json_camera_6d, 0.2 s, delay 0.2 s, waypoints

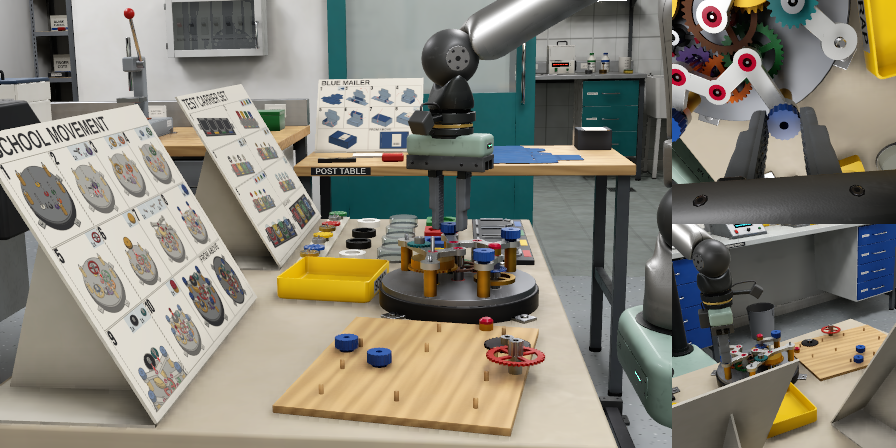R 158 -4 1284, 2 98 19, -89 -7 46, 24. Base. Camera 337, -2 -98 -19
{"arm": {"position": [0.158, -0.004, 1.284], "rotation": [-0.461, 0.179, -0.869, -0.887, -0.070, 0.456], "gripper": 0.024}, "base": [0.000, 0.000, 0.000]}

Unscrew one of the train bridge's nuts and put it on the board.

{"arm": {"position": [0.158, -0.004, 1.285], "rotation": [0.464, 0.159, -0.872, -0.886, 0.107, -0.452], "gripper": 0.000}, "base": [0.000, 0.000, 0.000]}
